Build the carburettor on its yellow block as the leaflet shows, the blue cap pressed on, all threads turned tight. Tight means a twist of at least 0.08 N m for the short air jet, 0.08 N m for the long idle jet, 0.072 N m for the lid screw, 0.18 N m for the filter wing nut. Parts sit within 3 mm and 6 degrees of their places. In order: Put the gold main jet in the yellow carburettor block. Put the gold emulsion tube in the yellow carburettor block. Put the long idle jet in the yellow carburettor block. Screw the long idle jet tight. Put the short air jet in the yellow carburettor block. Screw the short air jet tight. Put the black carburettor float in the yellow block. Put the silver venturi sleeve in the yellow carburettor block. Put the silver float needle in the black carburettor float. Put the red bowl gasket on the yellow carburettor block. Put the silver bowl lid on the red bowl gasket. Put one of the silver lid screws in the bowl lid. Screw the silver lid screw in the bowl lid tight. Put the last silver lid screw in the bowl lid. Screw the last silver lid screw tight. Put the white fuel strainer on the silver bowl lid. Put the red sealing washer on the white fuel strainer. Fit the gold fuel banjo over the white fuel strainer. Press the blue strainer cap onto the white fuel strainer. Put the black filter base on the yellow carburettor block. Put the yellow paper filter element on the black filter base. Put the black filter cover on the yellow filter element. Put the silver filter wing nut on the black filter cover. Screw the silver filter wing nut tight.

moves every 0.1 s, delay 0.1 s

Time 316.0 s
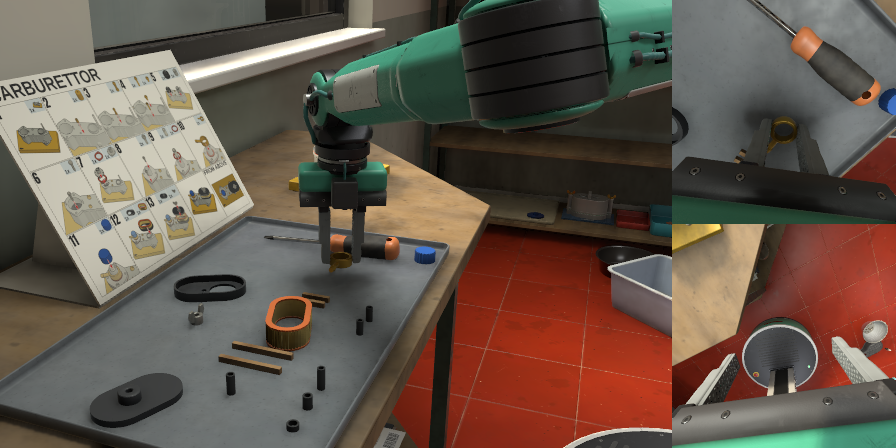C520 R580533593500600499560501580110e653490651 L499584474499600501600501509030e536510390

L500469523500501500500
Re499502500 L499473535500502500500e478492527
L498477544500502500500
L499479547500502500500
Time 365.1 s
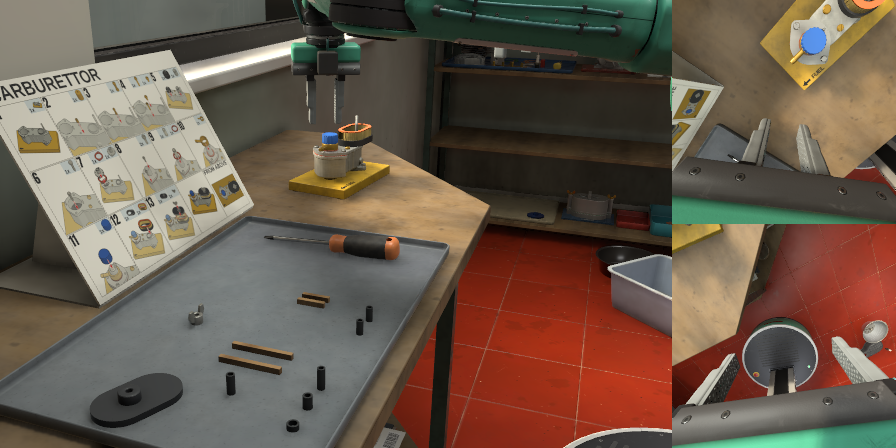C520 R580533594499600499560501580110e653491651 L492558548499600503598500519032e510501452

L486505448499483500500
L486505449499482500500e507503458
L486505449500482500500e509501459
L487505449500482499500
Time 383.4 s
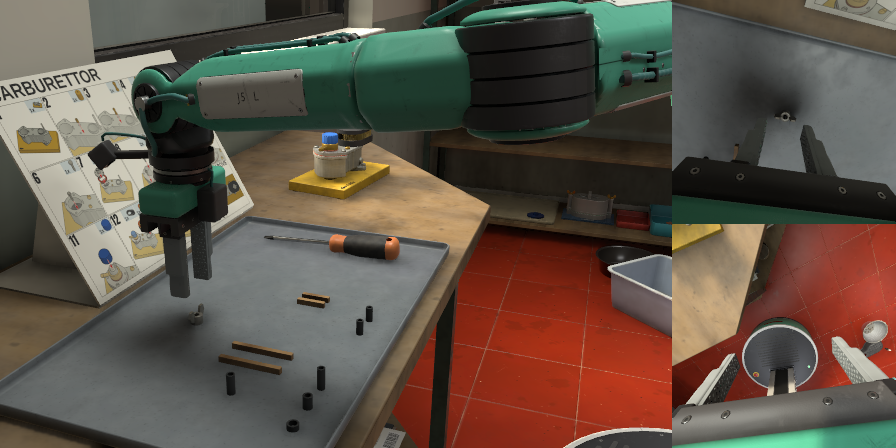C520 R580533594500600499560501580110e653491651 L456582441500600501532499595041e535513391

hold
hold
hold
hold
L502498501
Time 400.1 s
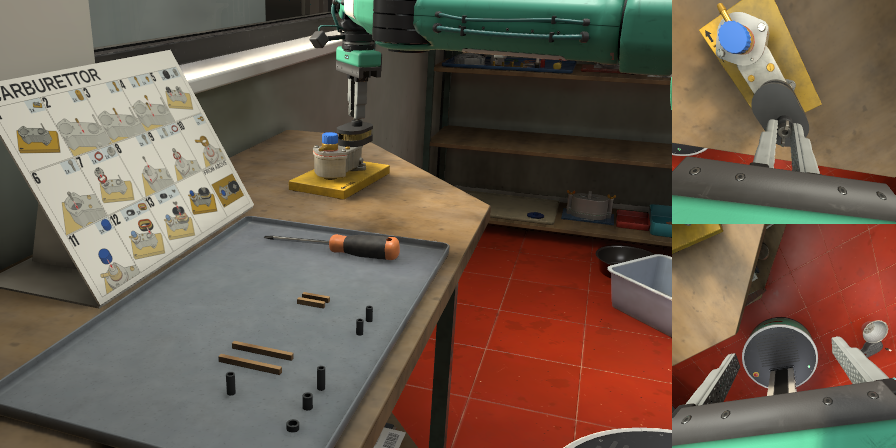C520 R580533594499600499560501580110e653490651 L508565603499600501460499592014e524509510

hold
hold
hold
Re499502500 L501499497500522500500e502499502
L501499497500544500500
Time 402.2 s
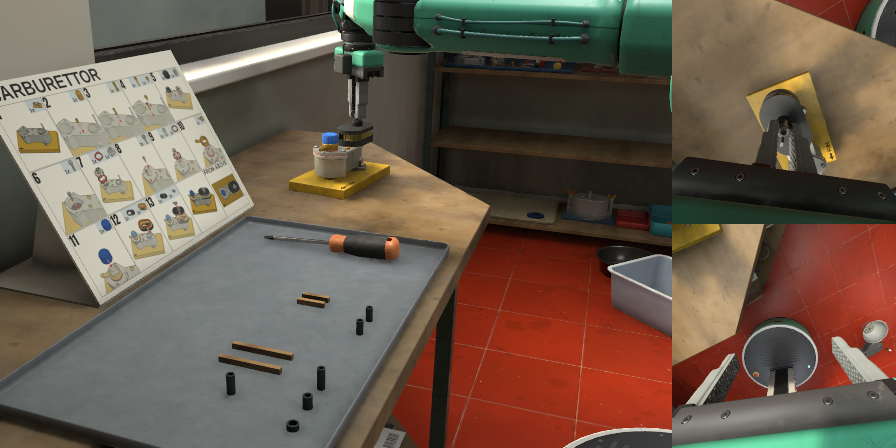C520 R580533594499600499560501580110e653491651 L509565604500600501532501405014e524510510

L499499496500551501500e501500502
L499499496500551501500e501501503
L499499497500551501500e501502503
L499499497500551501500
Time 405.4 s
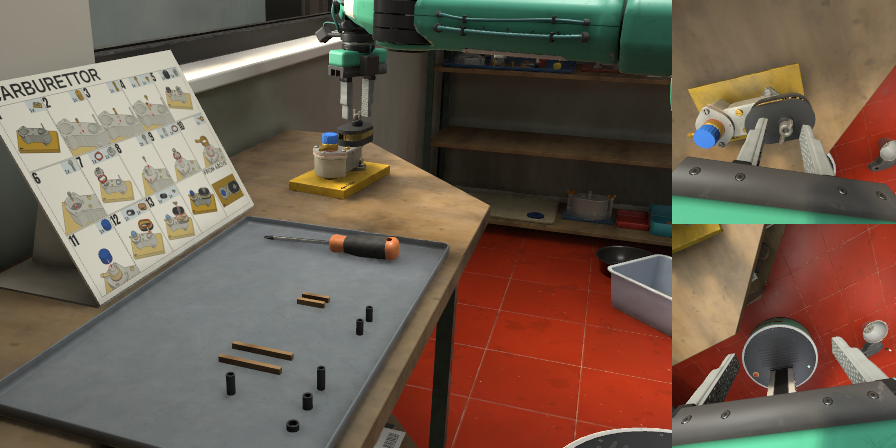C520 R580533594499600499560501580110e653491651 L508565603499600501565500576039e524510510

L501499498500449500500
L500498499500450500500
L500499499501450500500e501501503
L501499498501452500500
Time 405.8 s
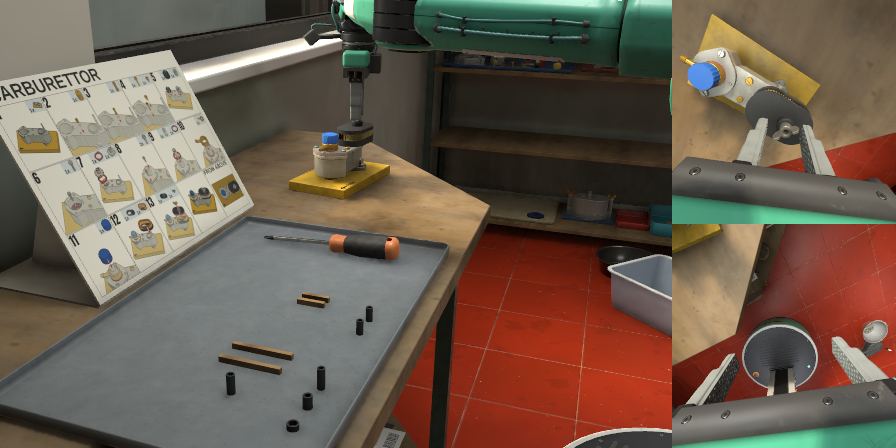C520 R580533594499600499560501580110e653491651 L508565603500600501493499600039e524509510

L501499498500467500500
L501500499500484500500
L501499499500494500500
hold
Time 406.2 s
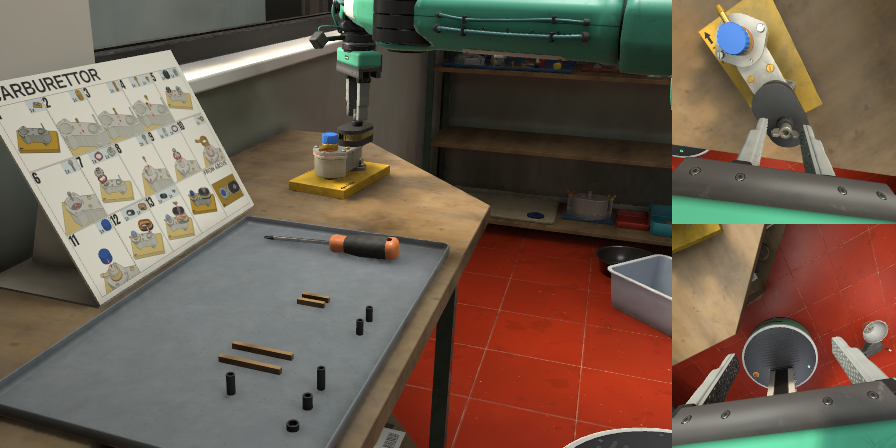C520 R580533594499600499560501580110e653491651 L508565603499600500461499592039e524509510

hold
L500499499500500500461
hold
hold
hold
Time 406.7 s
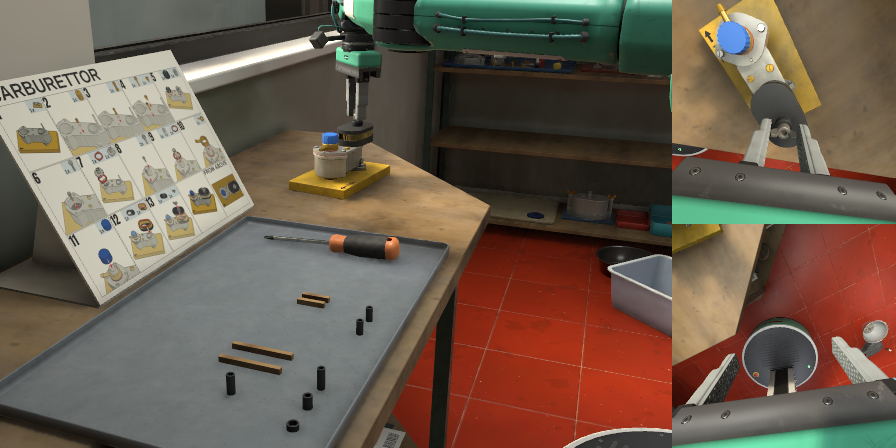C520 R580533594499600499560501580110e653491651 L508565603499600500460499592031e524509510

hold
hold
L501499498500522500500e502500502
L501499498500543500500
L501499497500551500500
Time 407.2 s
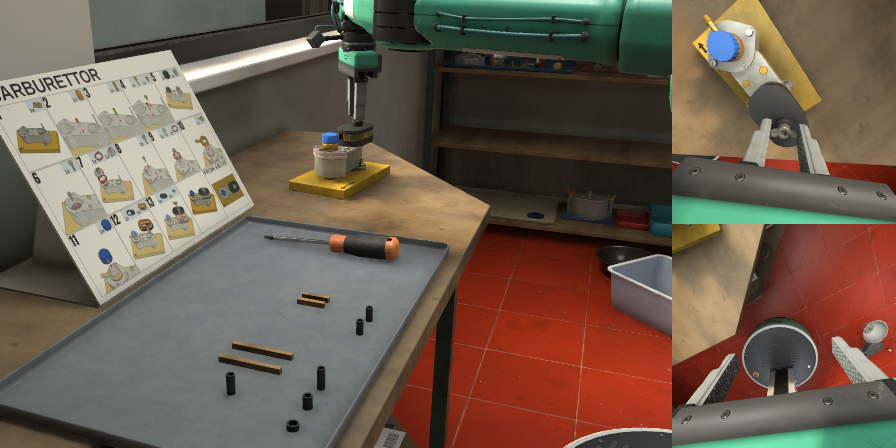C520 R580533594499600499560501580110e653491651 L508565603499600501491499600031e524509510

L501499497500551500500e501501501
L501499497500551500500
L501499496500551500500
Re500502500 L501499496500551500500e501501502
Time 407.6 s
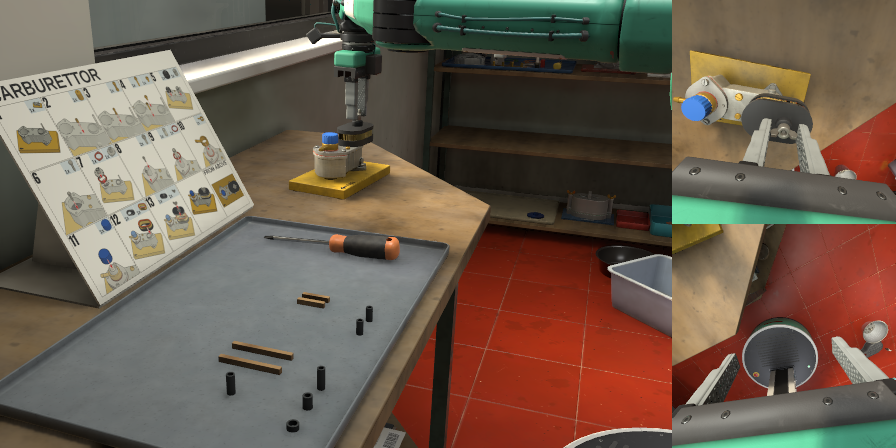C520 R580533594499600499560501580110e653491651 L508565604499600501563500578031e524510510

L501499496499552500500e502499503
L501499495499552500500e501502503
L501499495499551500500e502502503
L500499495499551500500e502501503
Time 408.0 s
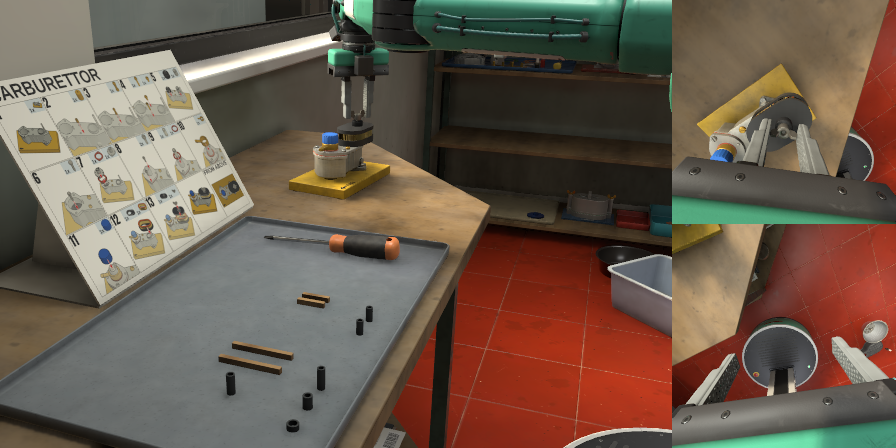C520 R580533594499600499560501580110e653490651 L508565604500600502598500521031e524509510

L500499495499551500500e502502503
L500499495499551501500e501503503
L499499495499551501500e502503503
L499499495499551501500e502502503
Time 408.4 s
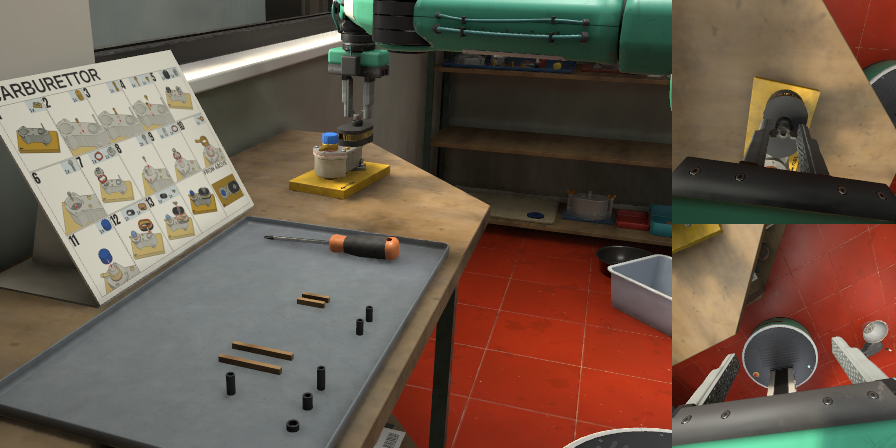C520 R580533594499600499560501580110e653490651 L509565604500600502579501439031e524510510

L499499495499551501500e502501503
L498499495500551501500e501500502
L498499496500551501500e501501502
L498499496500551501500e501502502
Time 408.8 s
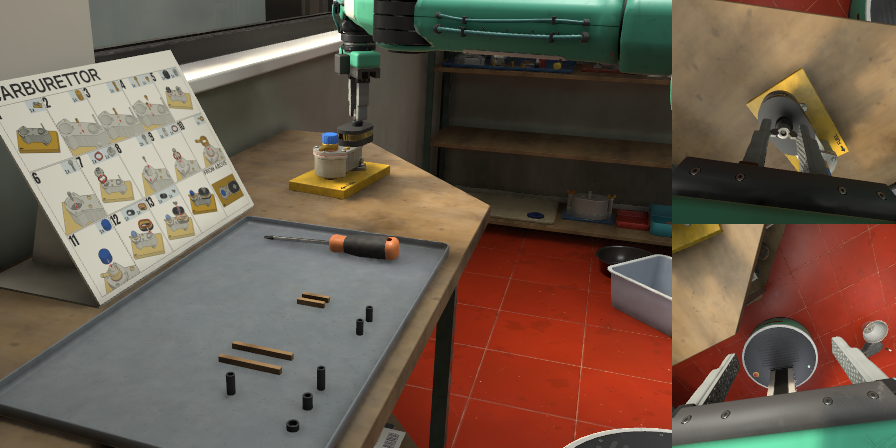C520 R581533594499600499560501580110e653491651 L509565603500600501514501401031e524510510

L498499496500551501500e501502502
L498499497500551501500e501501502
L498499497500551501500
L498499497500551501500
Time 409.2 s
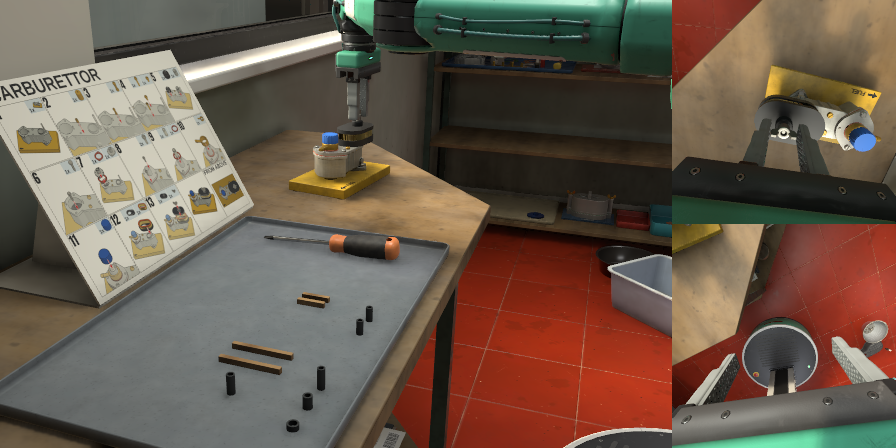C520 R580533594499600499560501580110e653490651 L509565603500600501441501419031e524510510

L498499497500549500500e501500503
L498499498500534500500
L499499498500517501510
L499499498500507501509
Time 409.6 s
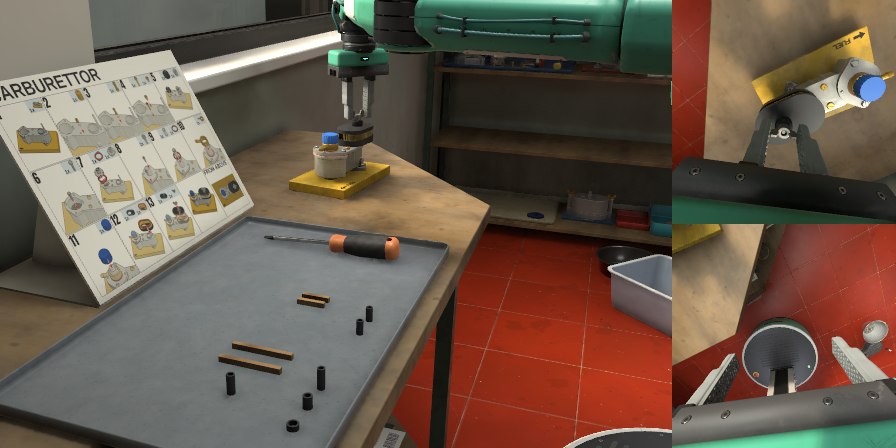C520 R580533594499600499560501580110e653490651 L508565603500600501409500459041e524510510

hold
hold
L501499499500496500500
L500499499500478500500
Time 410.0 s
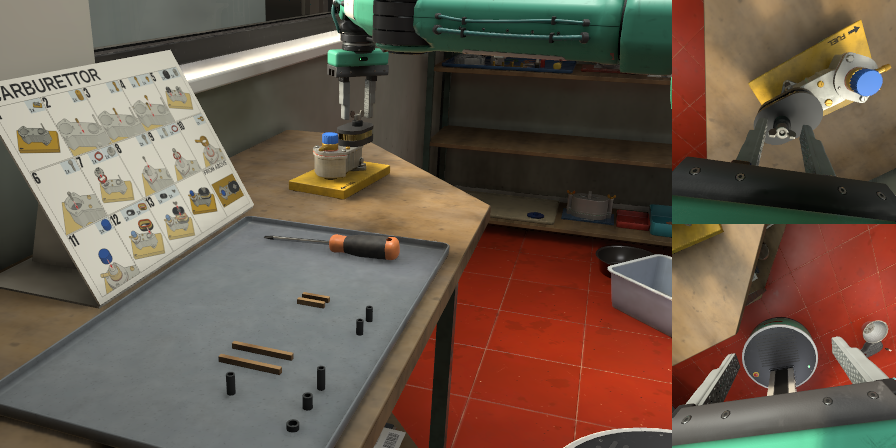C520 R580533594499600499560501580110e653491651 L508565603499600500408500460040e524510510

L500499499501460500500
Re500501500 L501499499501451500500e501499502
L501498498500450500500
L501498499500450500500
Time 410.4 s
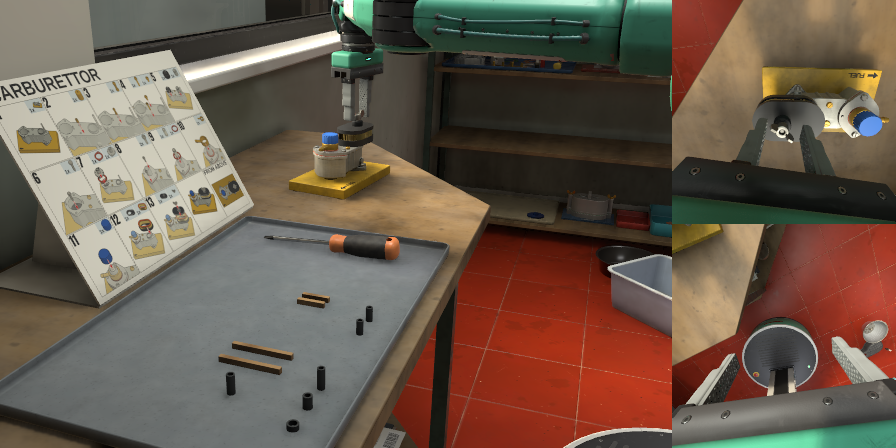C520 R580533594500600499560501580110e653490651 L508565603499600501456500410040e524510510

L501499499500449500500e503502503
L500500498500449500500
L500499499500450500500e503501503
Re497505500 L501499499500450500500
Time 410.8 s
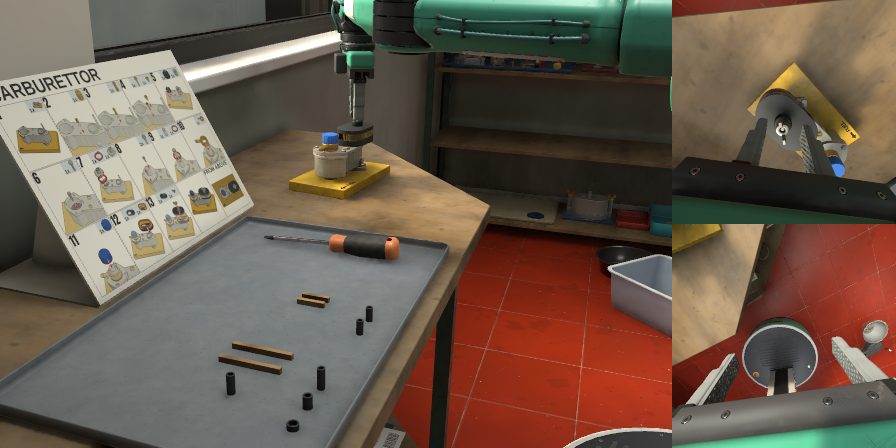C520 R580533594499600499560501580110e653490651 L508565603500600501531501405040e524510510

L501499499500450500500
Re498504500 L501499498501450500500e501500502
L500499498501449500500
L500498498500449500500
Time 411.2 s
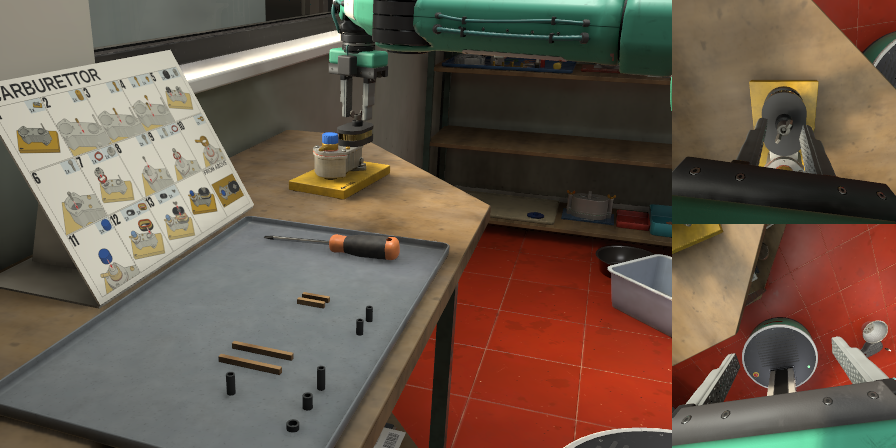C520 R580533594499600499560501580110e653492651 L508565603499600501589501454040e524510510

Re499502500 L501499499500449499500e503500504
L501499500500450500500
L501499499500450500500
L501499498500450500500
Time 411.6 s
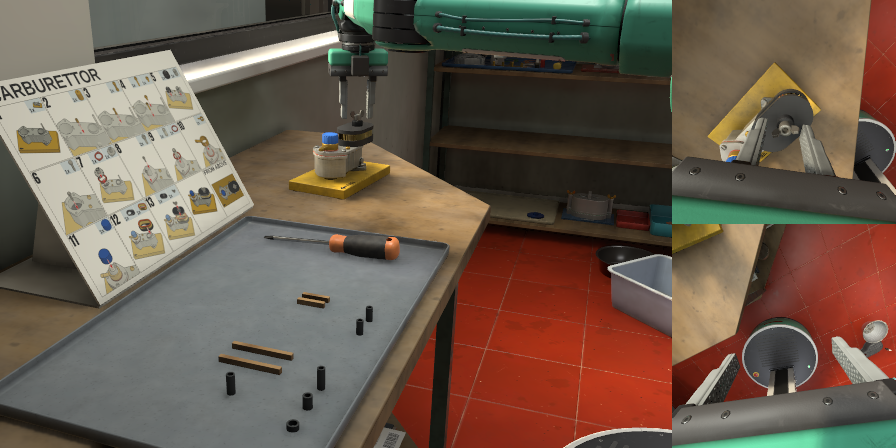C520 R580533594499600499560501580110e653492651 L508565603500600501596500529040e524510510

L500499498500450500500e501500502
L500499499500449500500
L501499499501450500500
Re499502499 L501500499501450500500e501500502
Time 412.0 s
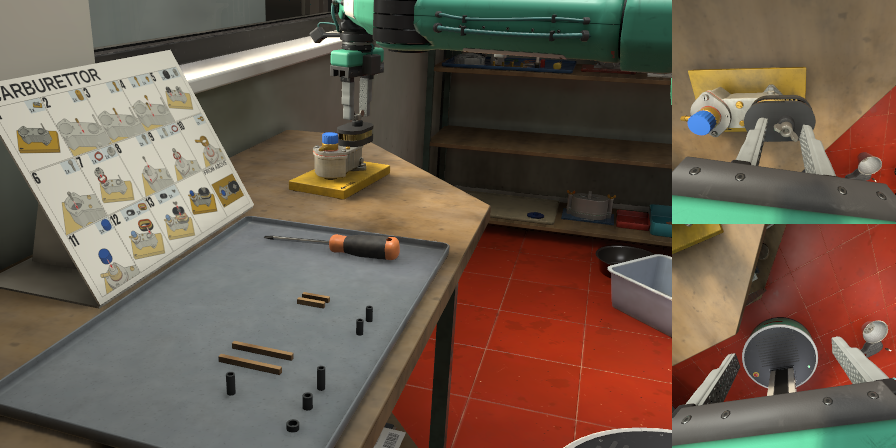C520 R580533594499600499560501580110e653491651 L508565603500600501548500587040e524510510

L500499499500449500500
L501498499500449500500
L501498498500453500500
L500499498500467500500e502500502
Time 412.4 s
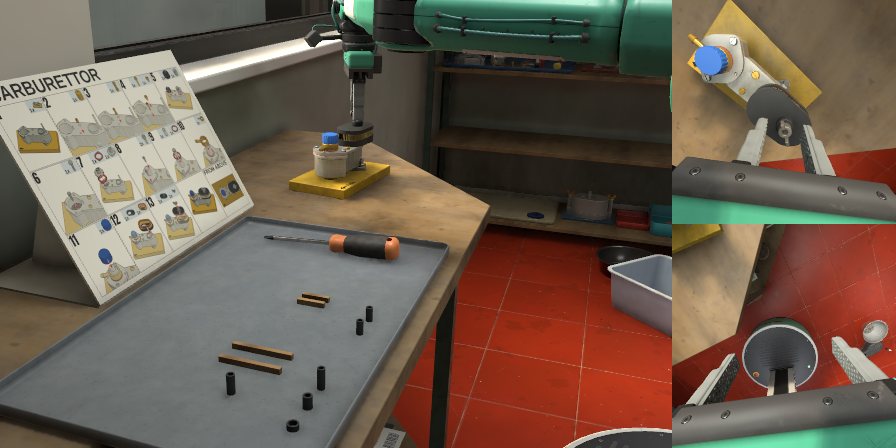C520 R580533594499600499560501580110e653491651 L508565603500600500475500597040e524510510

L500499499501483500500
L501499499501494500500
hold
hold
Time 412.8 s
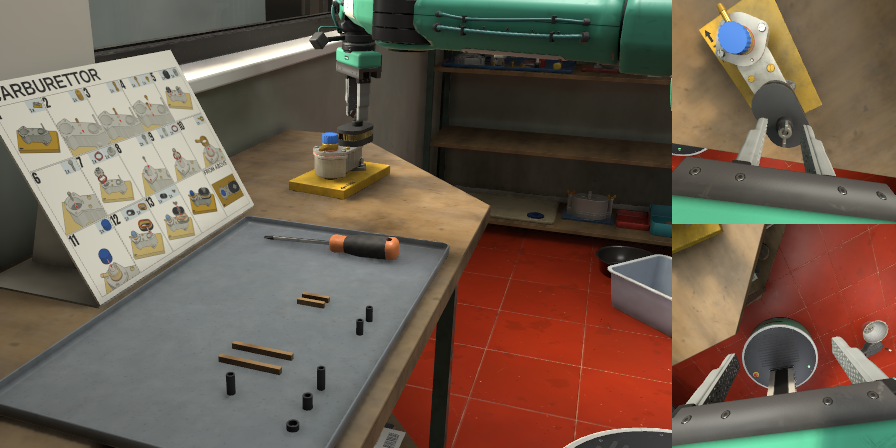C520 R580533594499600499560501580110e653491651 L508565603500600501461499592040e524509510

L500499499500500500461
hold
hold
hold
hold
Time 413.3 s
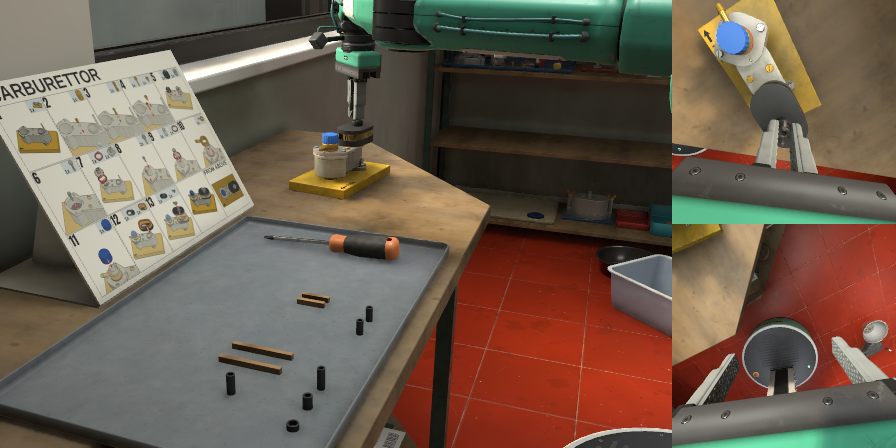C520 R580533594499600499560501580110e653491651 L508565603500600501460499592014e524509510

hold
L502499498500522500500
L502499498500543500500
Re499501500 L502499497500550500500e502500503
L502499497500551500500
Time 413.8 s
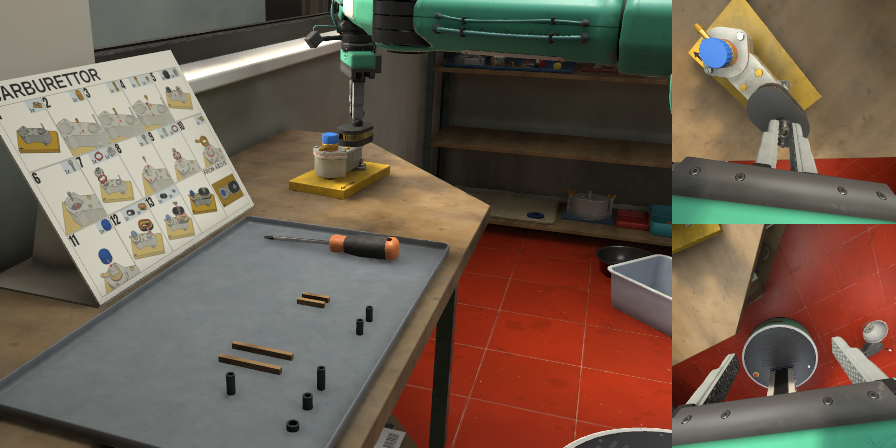C520 R580533594500600499560501580110e653491651 L508565603500600501500499600014e524509510

L502499497500552500500
L502499496499552500500e502502503
L501499496499551500500e502501503
L501499495499551500500e502502504
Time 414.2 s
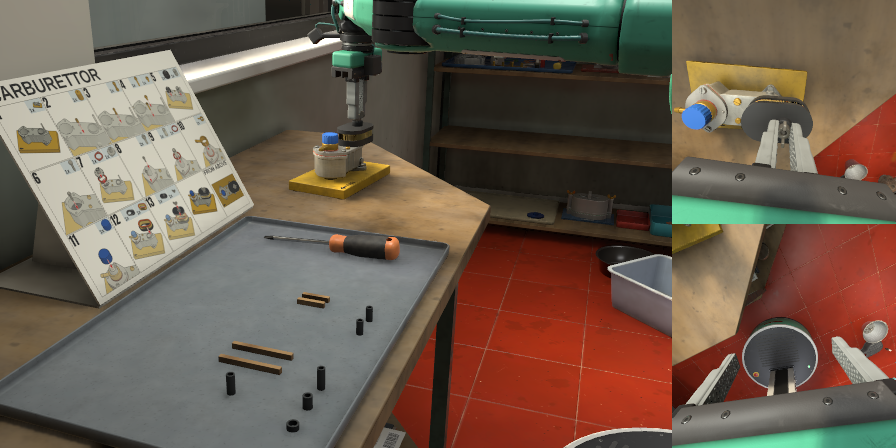C520 R580533594499600499560501580110e653491651 L508565604499600502570499571014e524509510

L501499495499551500500e501502503
L501499495499551500500e502502503
L500499495499552500500e503501503
L500499495499551500500e502502504
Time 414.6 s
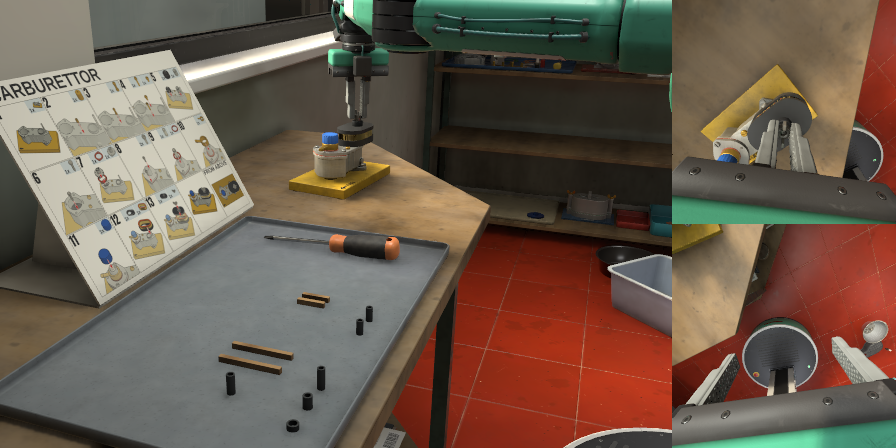C520 R580533594499600499560501580110e653491651 L508565604500600502600500502014e524510510

L499499495499551501500e502500503
L499499495499551501500
L499499495499551501500
L498499495499551501500
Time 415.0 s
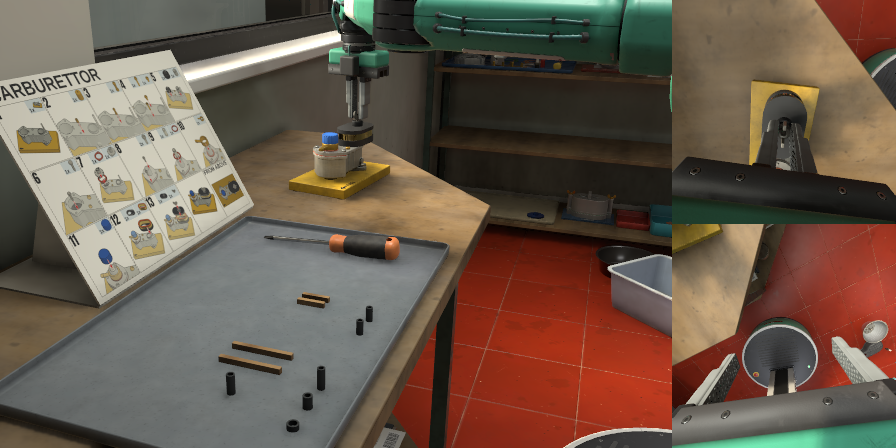C520 R581533594499600499560501580110e653491651 L509565604501600502573501431014e524510510

L498499495499551501500e501500502
L498499496500551501500e501499502
L498499496500551501500e501500502
L497499496500551501500e501501502
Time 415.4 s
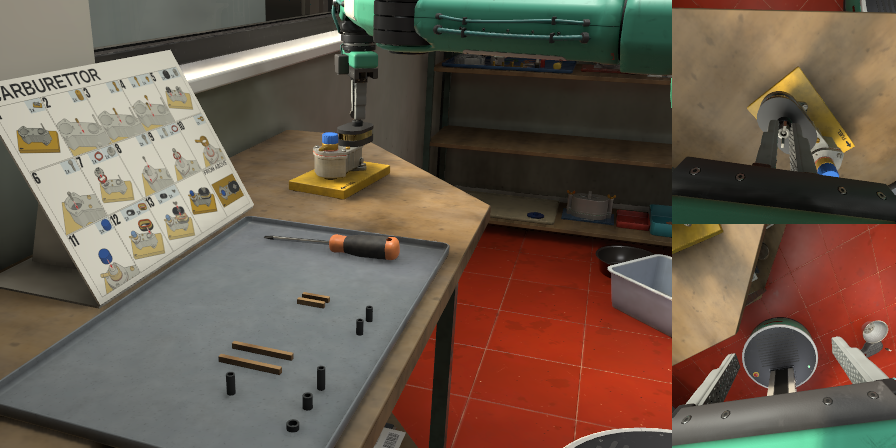C520 R581533594499600499560501580110e653491651 L509565603501600501513501401014e524510510

L497499497500551501500e502501502
L497499497500551501500
L498499497501551501500
L498499498501548501500e500500501
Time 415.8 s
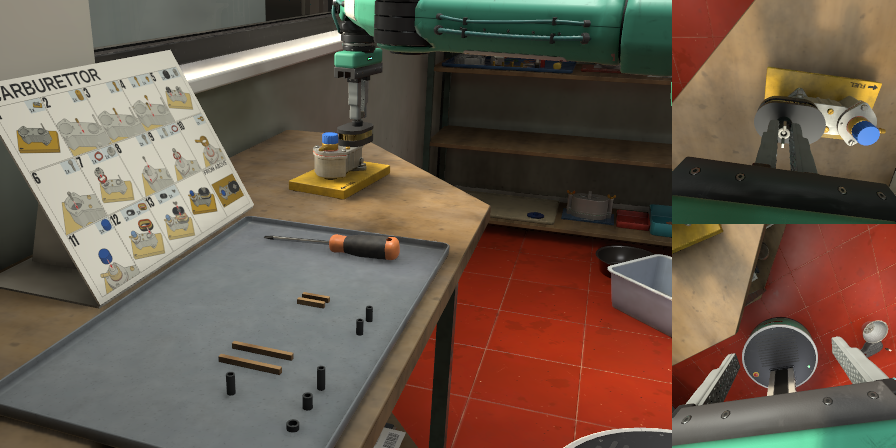C520 R581533594499600499560501580110e653491651 L509565603500600500433501426014e524511510

L498499498500533501500
L498499498500517501525
L498499498500507500500
hold
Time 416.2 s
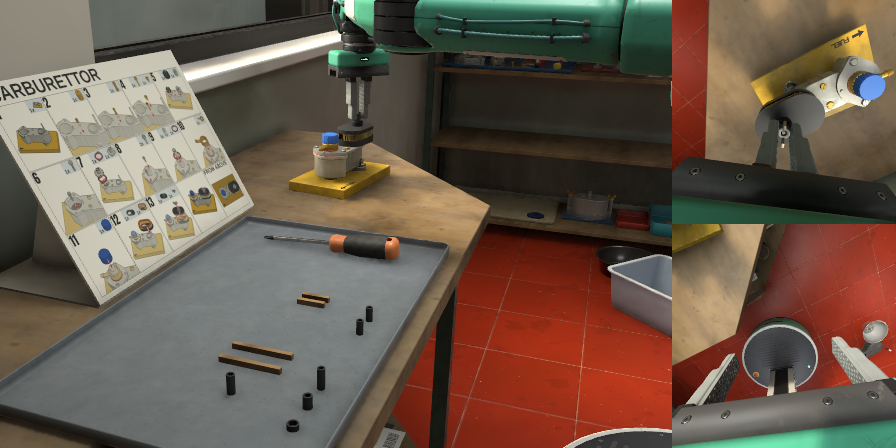C520 R580533594499600499560501580110e653491651 L508565603500600500408500460030e524510510

L501499499
L502498499501497501500
L501498499501479501500
L500498499500459500500e502500504
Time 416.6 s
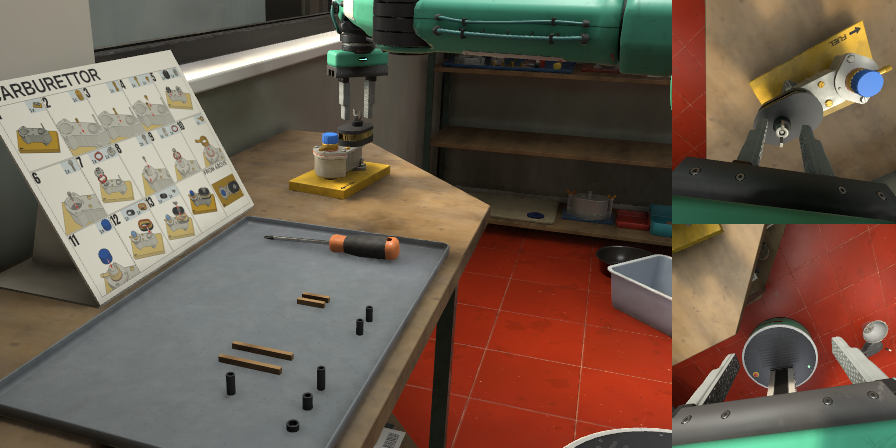C520 R580533594499600499560501580110e653491651 L508565603500600501409500459039e524510510

L500499499500451499500
L501499499500450500500
L501500498500450500500e501500503
L501499499500449500500
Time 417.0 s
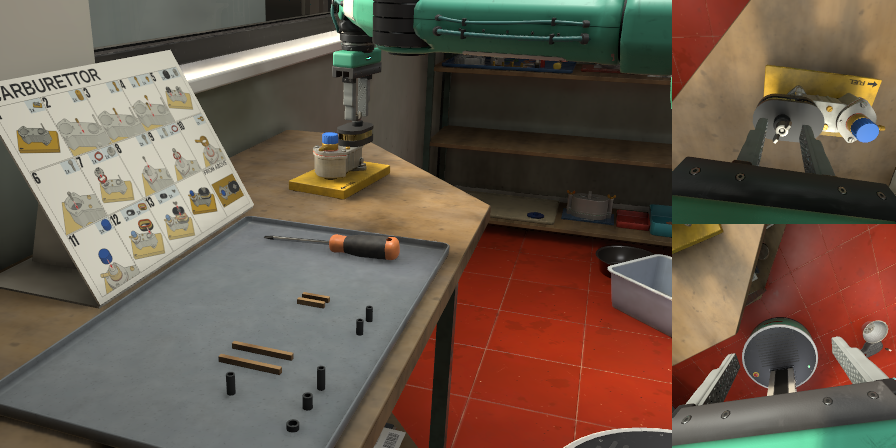C520 R580533594499600499560501580110e653491651 L508565603500600501464501407039e524510510

L500498499500449500500
L501499499500450500500e501501503
L500499498500450500500
L500499498500449500500e501500502
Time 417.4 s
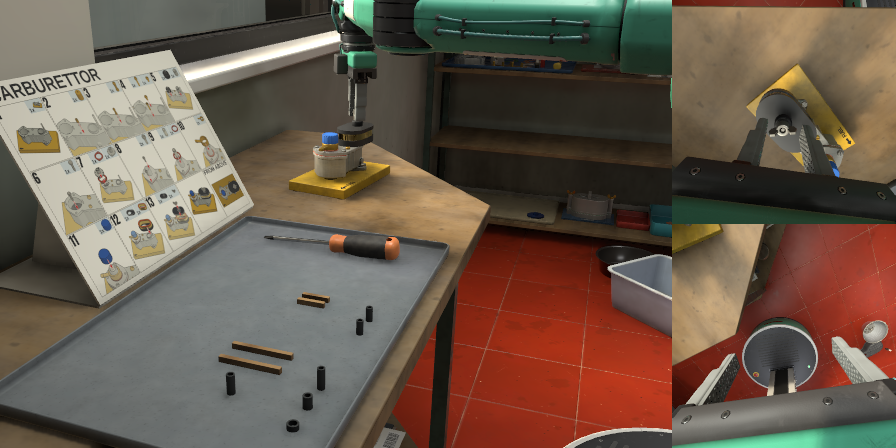C520 R580533594499600499560501580110e653491651 L508565603500600501540501408039e524510510

L501499499500449500500
L501498499500450500500
L501499499500450500500e501501502
L500500499500449500500
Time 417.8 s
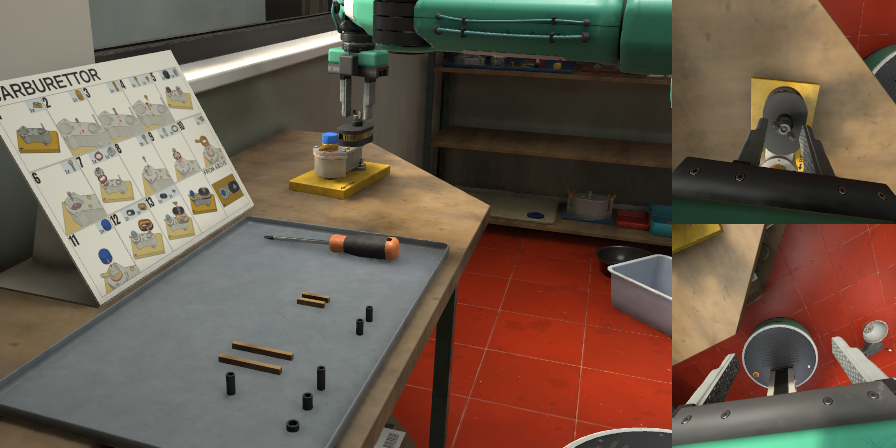C520 R580533594499600499560501580110e653491651 L508565603500600501593501462039e524510510

L500499499500450500500e501500502
L501499498500450500500
Re499501499 L501498498500450500500e501499502
L501499499501450500500
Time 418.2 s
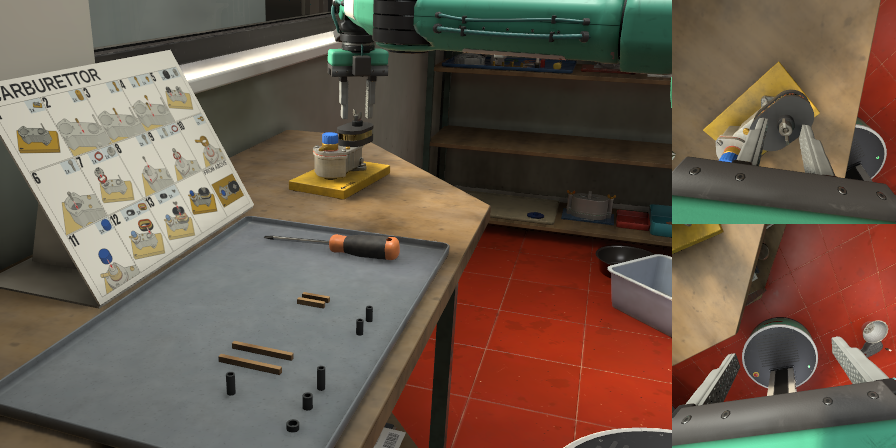C520 R580533594499600499560501580110e653491651 L508565603500600500593500538039e524509510

L500499499501449500500
L500499499500449500500e502501503
Re498503500 L501499498500450499500
L501499499500450500500e502501503
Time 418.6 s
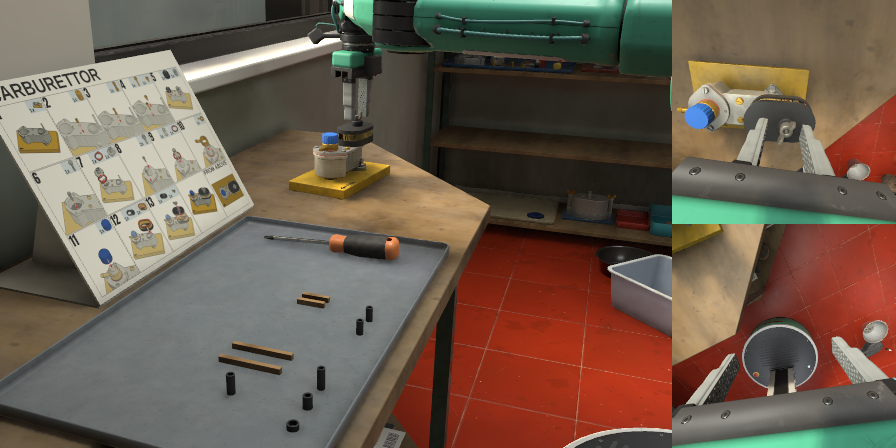C520 R580533594499600499560501580110e653491651 L508565603499600501540500592039e524509510

L500500499500449500500
Re500500500 L501498499501452500500e502499503
L501500498500467500500
L500498498500484500500
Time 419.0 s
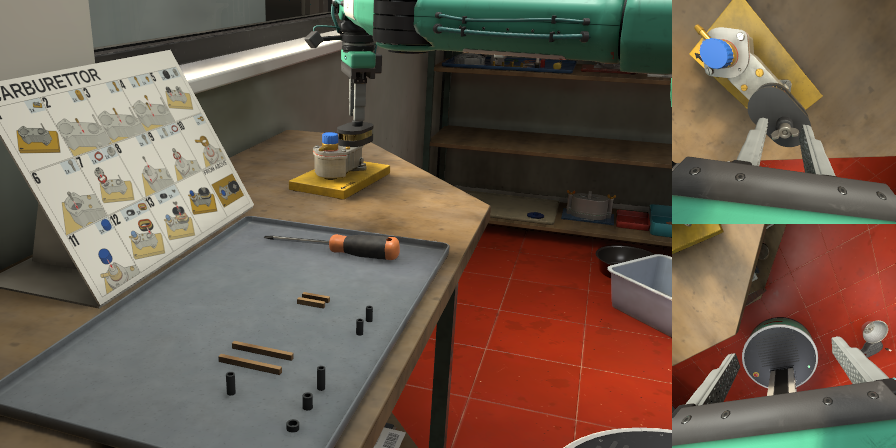C520 R580533594499600499560501580110e653491651 L508565603500600501469499595039e524509510

L501498499500494500500
L501499499
hold
L500499499501500500461
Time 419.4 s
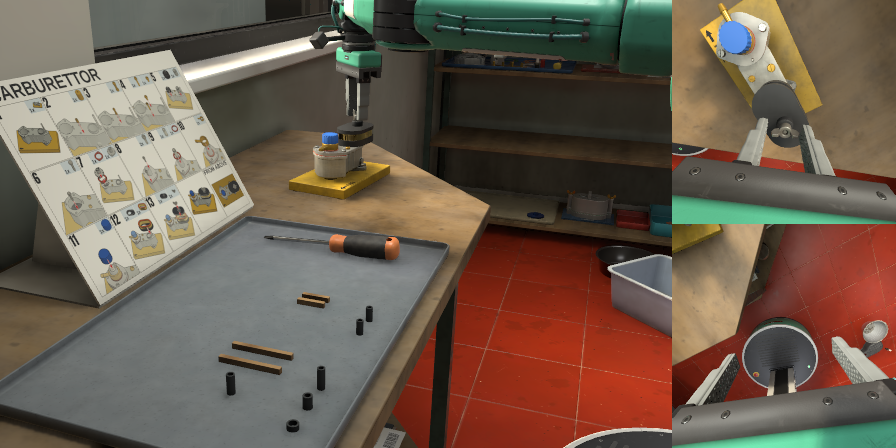C520 R580533594499600499560501580110e653491651 L508565603500600500460500592039e524509510

hold
hold
hold
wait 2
L501499497500522500500
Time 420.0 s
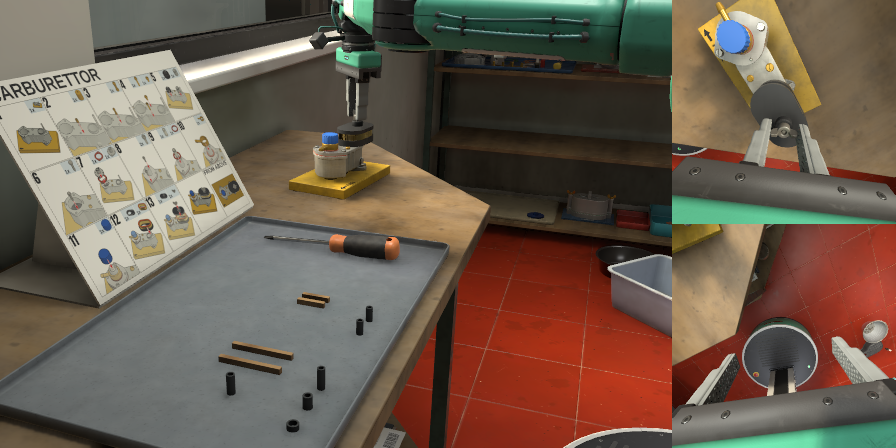C520 R580533594499600499560501580110e653491651 L508565603500600501460499592030e524509510

L501499497500543500500e501501503
Re498503500 L501499497500550500500
L501499497500551500500
Re499503500 L501499497500552500500e502501503
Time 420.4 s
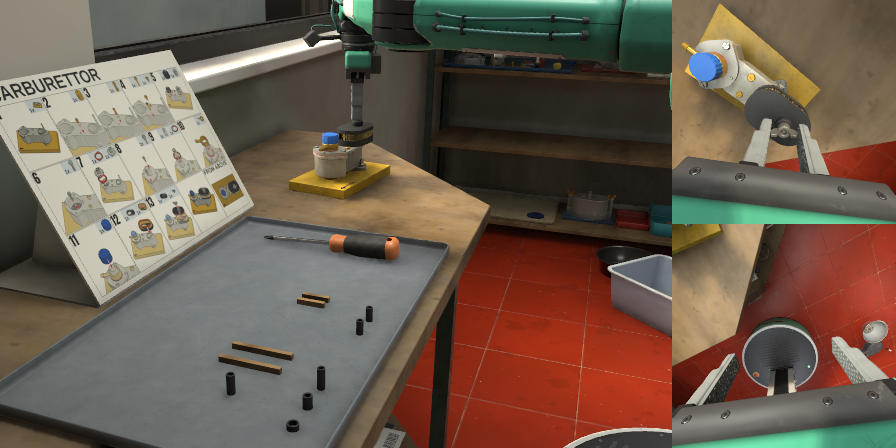C520 R580533594499600499560501580110e653491651 L508565603500600501510499599030e524509510

L501499497500552500500
L501499496500551500500
L501499496499551500500
L500499496499551500500e502500503
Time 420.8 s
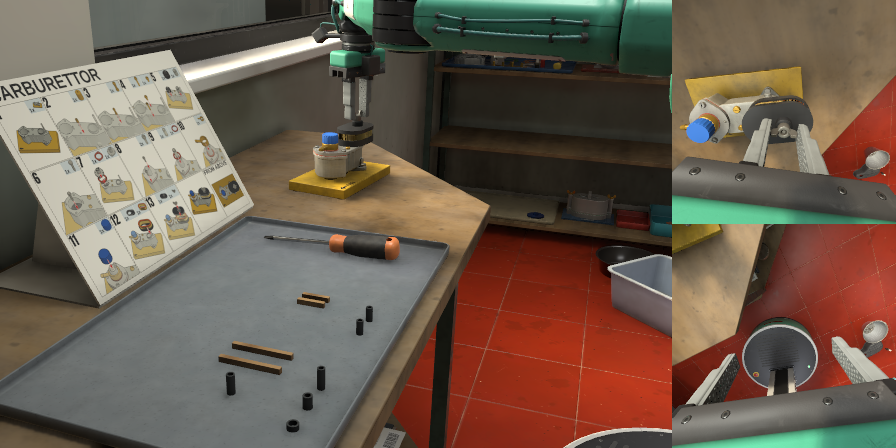C520 R580533594499600499560501580110e653491651 L508565604500600501583499556030e524510510

L500499496499551501500e502499503
L500499495499551501500e502500501
L500499495499551501500e501502502
L499499495499551501500e502502503
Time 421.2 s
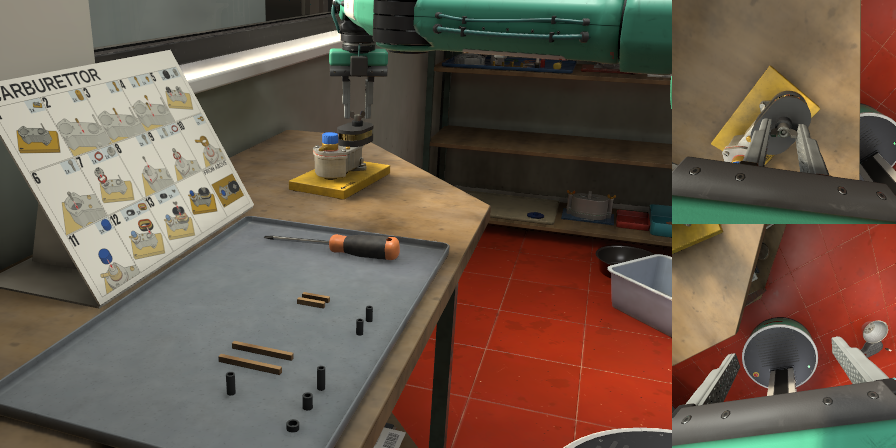C520 R581533594499600499560501580110e653491651 L508565604500600501600500492030e524510510

L499499495500552501500e501499503
L499499496500551501500
L499499496499551501500
L498499496500551501500
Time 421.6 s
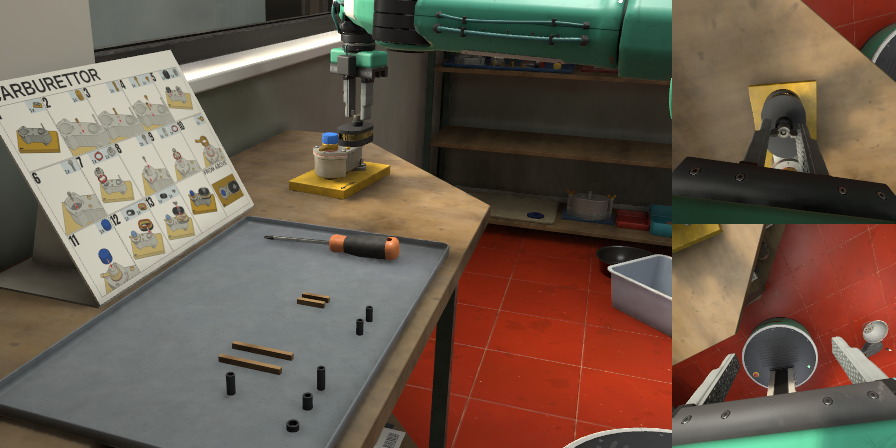C520 R581533594499600499560501580110e653492651 L509565604500600501558501419030e524510510

L498499496500551501500e500501502
L498499496500551501500e500499502
L498499497500551501500e502500502
L498499497500551501500
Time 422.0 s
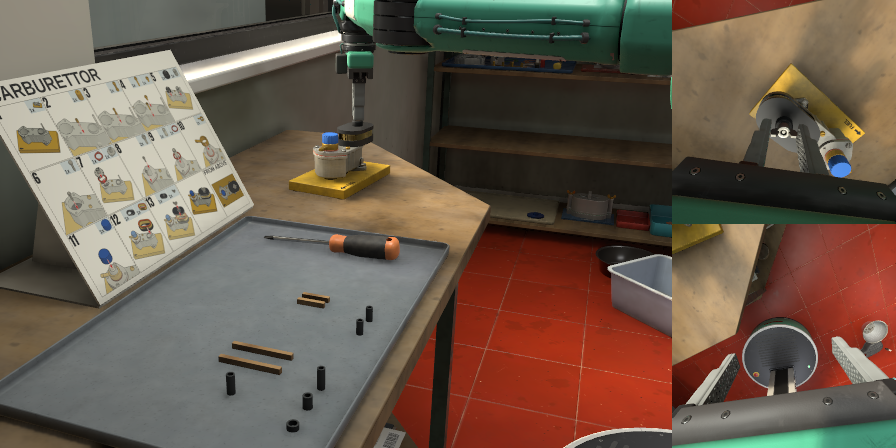C520 R581533594499600499560501580110e653491651 L509565603500600501485501401030e524510510

L498499497500551500500
L498499497500551500500e500500502
L498499497500548501500
L498499498500534501500
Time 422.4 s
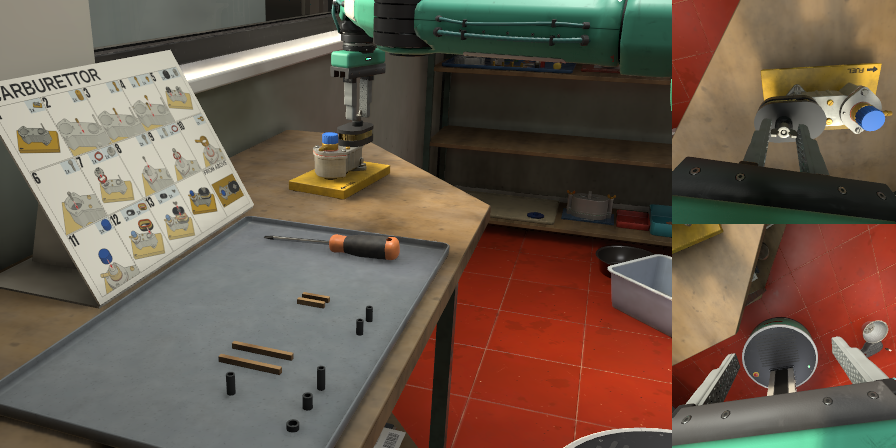C520 R580533594499600499560501580110e653491651 L509565603500600501420500439030e524510510

L499499498500517500510
L499499498500507500509
hold
hold
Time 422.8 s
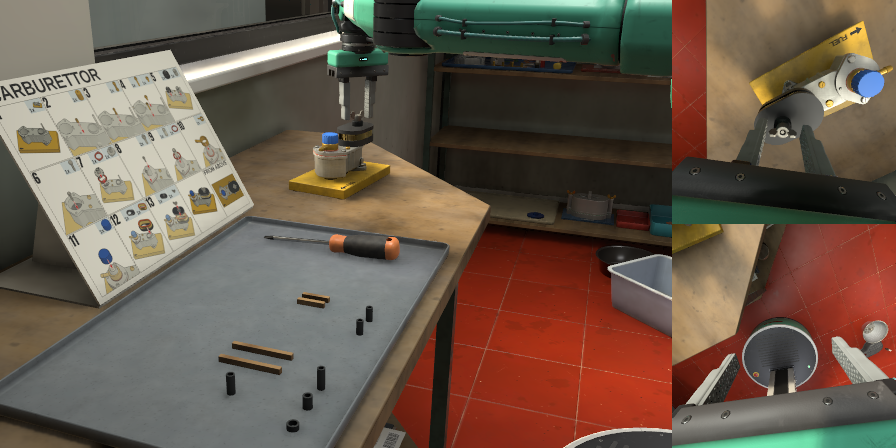C520 R580533594499600499560501580110e653491651 L508565603500600501408500461039e524510510

L501499499500496500500
L501499499500478500500e501499502
L500499499500460500500
L500498498500452500500
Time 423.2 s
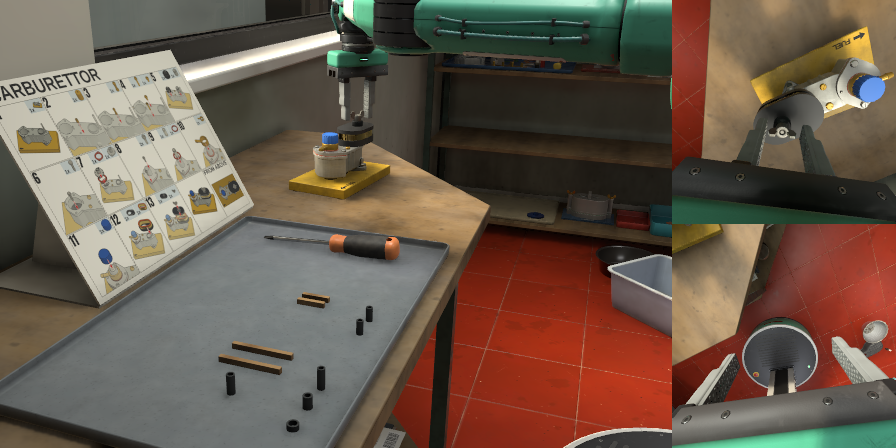C520 R580533594499600499560501580110e653491651 L508565603500600501419500441039e524510510

L501499498500450500500e501501503
L501499499500449501500
L501499499500449501500
L501500499500449500500e501501502
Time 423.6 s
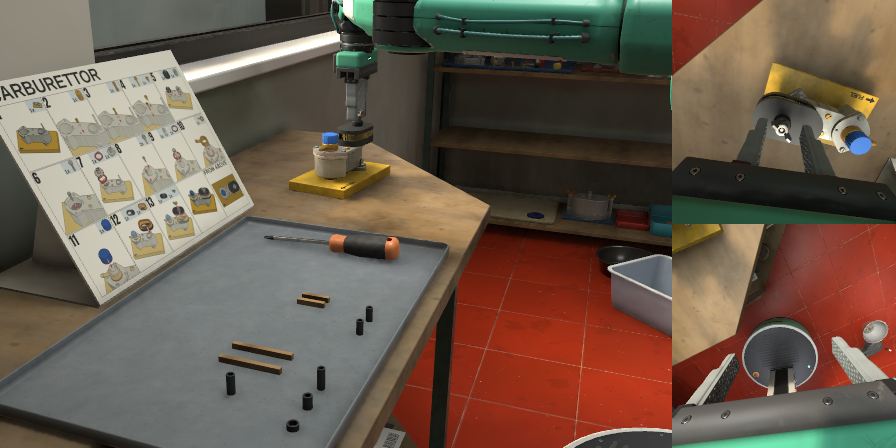C520 R580533594499600499560501580110e653491651 L508565603499600501483500401039e524510510

L500499499500449500500
L500498499500450500500e501500502
L501499498500450500500
L501499498500450500500e501500502
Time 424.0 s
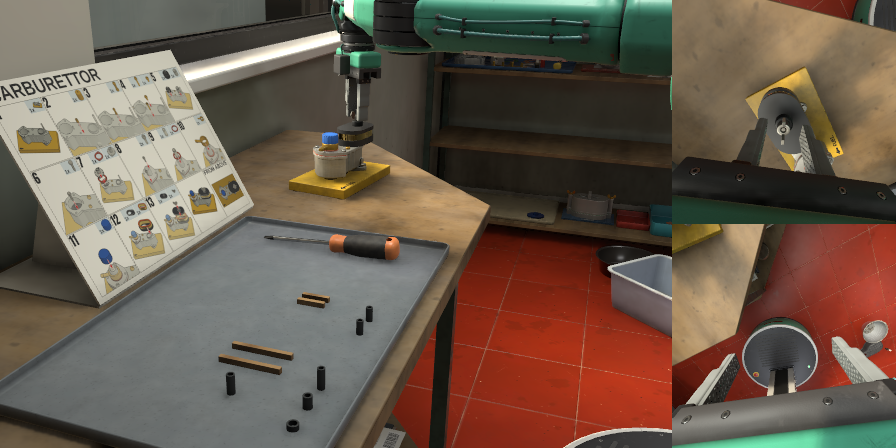C520 R580533594499600499560501580110e653491651 L508565603500600501557501418039e524510510

L501500499501449500500
L500499499501449500500
Re500501500 L500499498500450500500e502500504
L500499499500450500500
